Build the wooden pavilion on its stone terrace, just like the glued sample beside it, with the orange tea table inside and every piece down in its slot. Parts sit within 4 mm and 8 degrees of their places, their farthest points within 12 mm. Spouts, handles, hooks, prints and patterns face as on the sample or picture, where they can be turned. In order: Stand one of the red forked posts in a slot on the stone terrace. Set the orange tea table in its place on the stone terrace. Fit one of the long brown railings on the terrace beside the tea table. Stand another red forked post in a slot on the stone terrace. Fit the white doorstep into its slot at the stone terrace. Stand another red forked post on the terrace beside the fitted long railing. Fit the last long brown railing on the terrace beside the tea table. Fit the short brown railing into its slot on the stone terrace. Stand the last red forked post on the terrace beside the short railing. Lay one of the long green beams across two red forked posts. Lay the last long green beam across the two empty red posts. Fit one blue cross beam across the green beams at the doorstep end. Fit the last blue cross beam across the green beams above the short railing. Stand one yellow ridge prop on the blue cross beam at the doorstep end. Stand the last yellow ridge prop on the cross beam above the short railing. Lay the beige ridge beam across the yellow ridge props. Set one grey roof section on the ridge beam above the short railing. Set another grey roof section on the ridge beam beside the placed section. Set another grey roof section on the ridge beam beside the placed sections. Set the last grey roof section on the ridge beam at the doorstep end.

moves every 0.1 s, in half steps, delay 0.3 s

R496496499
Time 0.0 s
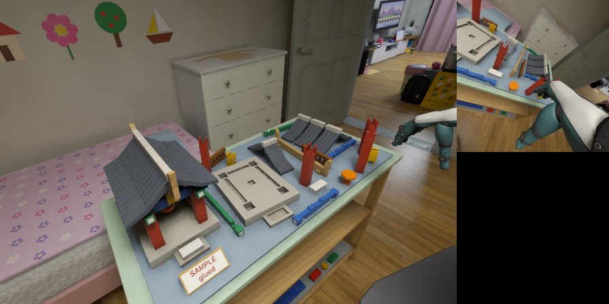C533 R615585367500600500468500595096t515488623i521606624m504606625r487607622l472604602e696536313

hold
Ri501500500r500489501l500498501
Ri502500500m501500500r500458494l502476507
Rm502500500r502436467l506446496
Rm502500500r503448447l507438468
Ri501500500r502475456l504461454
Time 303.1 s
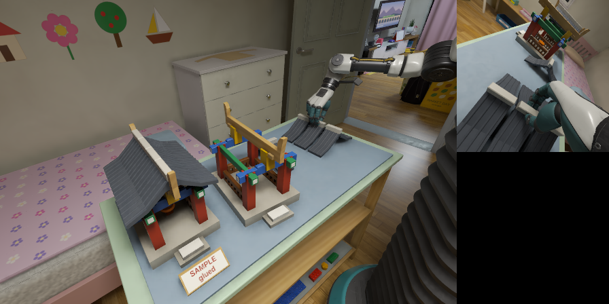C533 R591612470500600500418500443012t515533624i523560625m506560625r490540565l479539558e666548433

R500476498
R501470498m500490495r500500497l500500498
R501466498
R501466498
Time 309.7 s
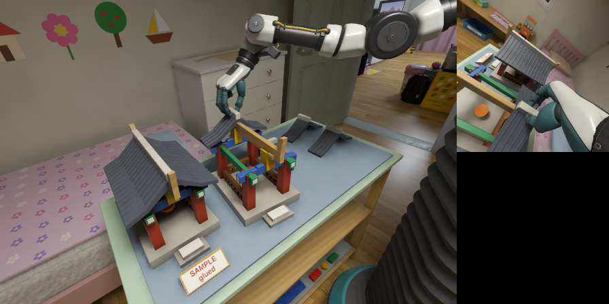C533 R500569415499600498411498454011t515534624i523559624m506559625r490543556l478541551e592521396

Rt500493500i500508501m500508500r500498503l500500503
Rt500495500i500506501m500506500r500497504l500499503
Ri501503501m500503500r500499505l501498506
R503494497t501500500r500499503l500499504
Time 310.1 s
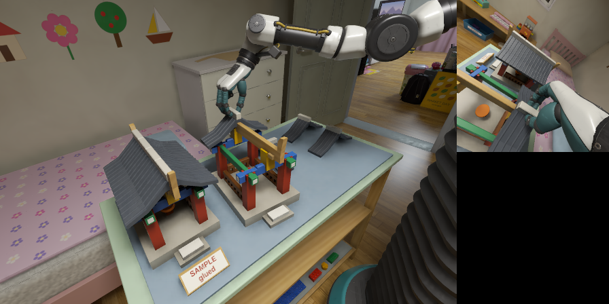C533 R500569415499600498411498454017t514530624i523562624m506562625r490543556l478541551e592521395

R503478497l500500503
R504464499t501499500i500501500m500501500r500500502l500500502
R514460507502500501500r500500502
R531470517
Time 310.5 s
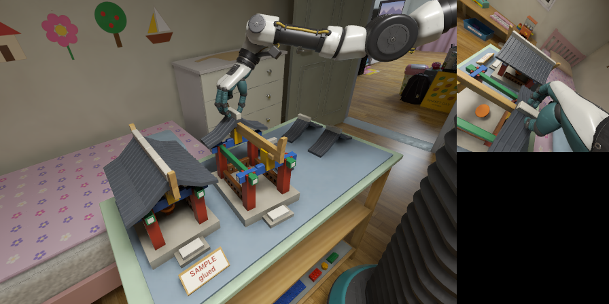C533 R500569415499600498411498454027t514526624i524568626m506568625r490541561l479540556e592521395

R551484532502498501500t500499500r500500502l500500501
R565494545504496501500r500500502
R576512557505496503500r500500502
R580526562505496503500r500500502
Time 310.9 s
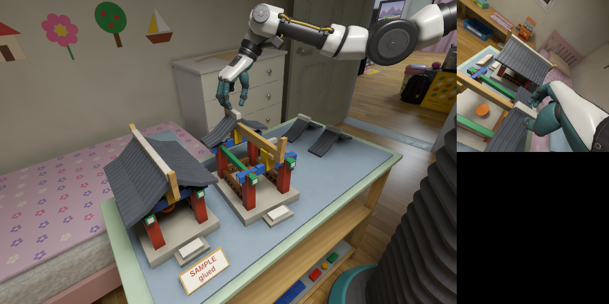C533 R503563417498600499411498454029t515525624i524569626m506569625r490541563l478540558e594525396

R581536566504496501500l501499501
R579538567504496501500
R579540567504496501500
R581540568507496502500
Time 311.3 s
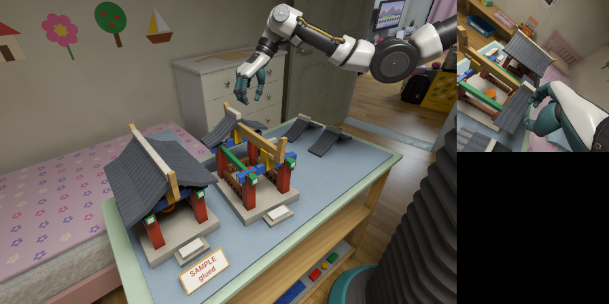C533 R517565428496600502412497452029t515524624i524569626m506569625r490540565l478540559e604537402

R581540568507498502500
R581540566504498501500
R579540567504496501500
R579540567505496503500
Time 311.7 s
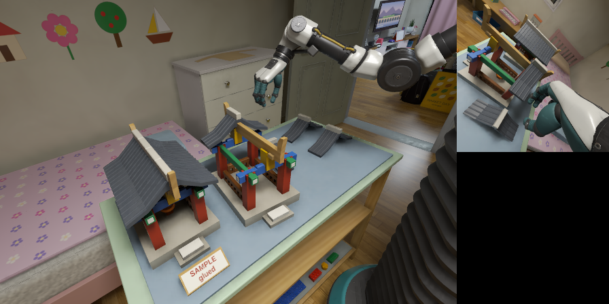C533 R533574443495600505414498449029t515524624i524569626m506569625r490540566l479539560e618546412

R579540567505496503500
R581542568507496502500
R581542566
R578542565505498503500
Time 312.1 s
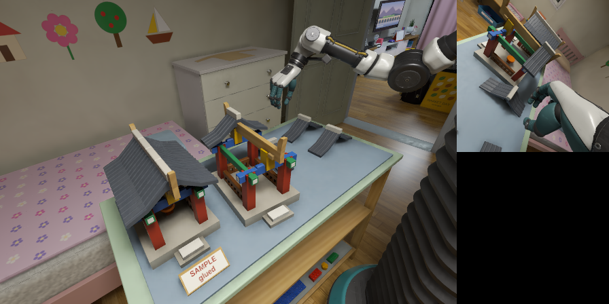C533 R549583457493599509415499447029t515524624i524569626m506569625r490540566l479539560e634550422

R576540565505498503500
R575540561507496502500
R565536554
R552532543504498501500
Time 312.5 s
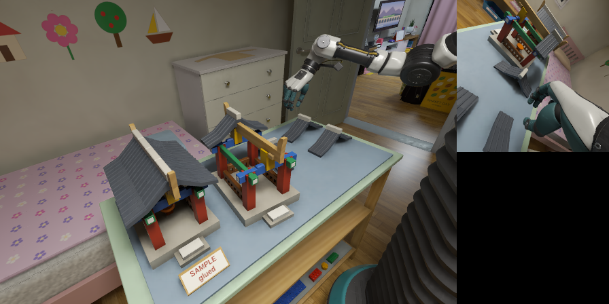C533 R565592471491599512416499446029t515524624i524569626m506569625r490540566l479539560e649548430

R536528530
R525522518
R512510507
hold
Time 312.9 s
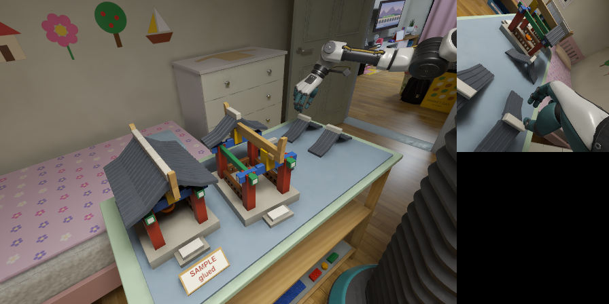C533 R578600483489598515417500444029t515524624i524569626m506569625r490540566l479539560e658545436

hold
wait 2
R499498496
hold
R501496496
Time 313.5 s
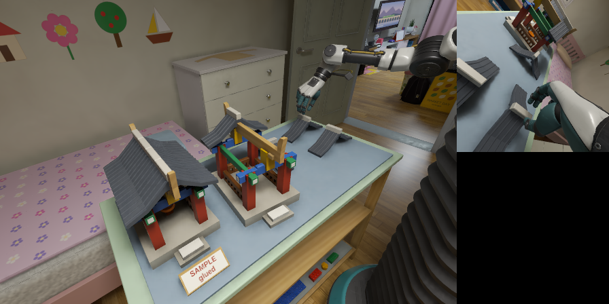C533 R582603486489598516417500444029t515524624i524569626m506569625r490540566l479539560e658544436

hold
hold
hold
R500508498500498502500
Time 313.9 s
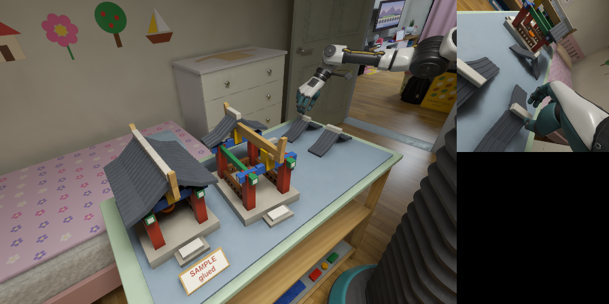C533 R581604485489598516417500444029t515524624i524569626m506569625r490540566l479539560e658545436

R498520499
R497530497500498500500
R498528499
R500524498
R501514498
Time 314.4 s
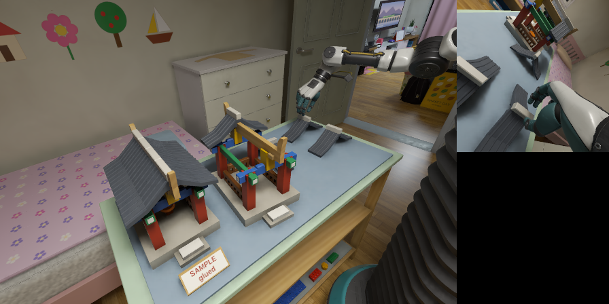C533 R581606485488598516418499443029t515524624i524569626m506569625r490540566l479539560e657545436

R503506497
hold
hold
Rt500504500i500494500m500495500
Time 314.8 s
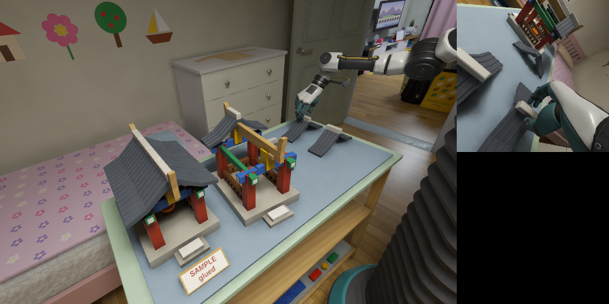C533 R581611486489598515418500443029t515524624i524569626m506569625r490540566l479539560e653545434

hold
Rt500504500i500494500m500495500
Rt500504500i500494500m500495500
Rt500504500i500494500m500495500
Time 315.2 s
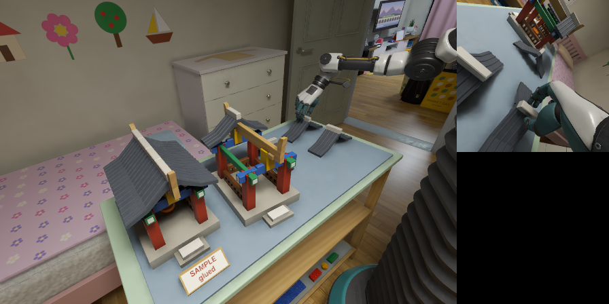C533 R581612486489598516418500443025t515526624i524566626m506567625r490540566l479539560e653546434

Ri500494500m500495500
Rt500504500i500498499m500495500
Rt500499500m500495500
Rt500504499i499495499m500498499
